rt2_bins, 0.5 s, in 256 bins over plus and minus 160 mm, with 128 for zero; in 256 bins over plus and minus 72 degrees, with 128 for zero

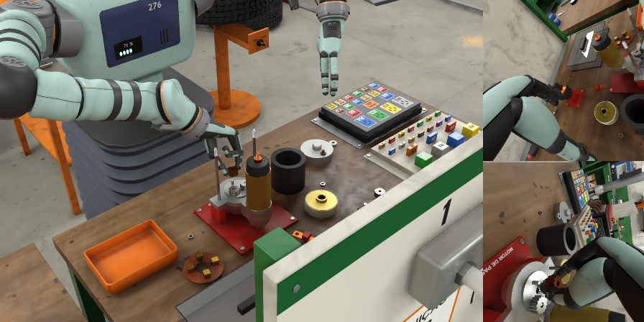R 401 -1 108, 42 0 -91, 0 100 0, 8, tips 13 25 104, 13 54 105, 5 37 57. L 445 213 251, 0 0 -100, -77 64 0, 80, tips 13 7 104, 17 -84 106, 3 -86 105. Base. Camera 1133 -520 795, -64 48 -60, 62 79 -3

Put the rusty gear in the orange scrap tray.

0 128 121 202 128 128 128 255 128 129 128 128 127 127 128 128 128 128 128 128 128 128 128 1 128 128 128 128 128 128 128 128 128 128 128 128
